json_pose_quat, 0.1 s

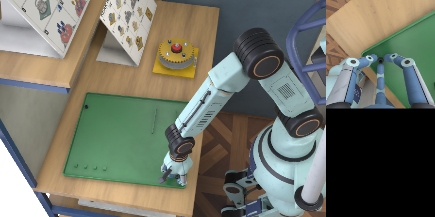R 335 178 19, -1 0 -100, 55 -83 0, 20, tips 0 -18 147, 16 9 146, -15 9 147. Base. Camera 290 795 1255, 9 -59 -81, -98 -17 1
{"arm": {"position": [0.335, 0.178, 0.019], "rotation": [0.000, 0.957, 0.289, -0.004], "gripper": 0.020, "thumb": [0.000, -0.018, 0.147], "index": [0.016, 0.009, 0.146], "middle": [-0.015, 0.009, 0.147]}, "base": [0.000, 0.000, 0.000]}

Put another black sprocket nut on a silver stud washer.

{"arm": {"position": [0.335, 0.178, 0.018], "rotation": [0.000, 0.957, 0.289, -0.003], "gripper": 0.015, "thumb": [0.000, -0.013, 0.147], "index": [0.012, 0.006, 0.146], "middle": [-0.011, 0.006, 0.147]}}
